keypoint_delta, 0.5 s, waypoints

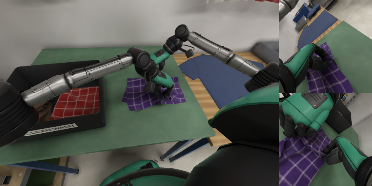R 90 391 431, -1 100 0, -96 -1 -28, 0, tips 14 32 125, 23 47 124, 5 47 126, -10 43 56, -22 42 51. L 111 393 300, 0 100 1, -99 0 -15, 0, tips 16 -40 123, 24 -56 125, 6 -54 125, -11 -43 56, -22 -42 51. Base. Head -26 46. Camera 1304, 4 78 62, 100 -5 0

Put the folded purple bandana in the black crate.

R472371489504500500503500502t502517495i499496498m500493496r500500500l500500500 L477369490494500495503500498t501492498i499504499m500504498r500500500l501500500 B500500500
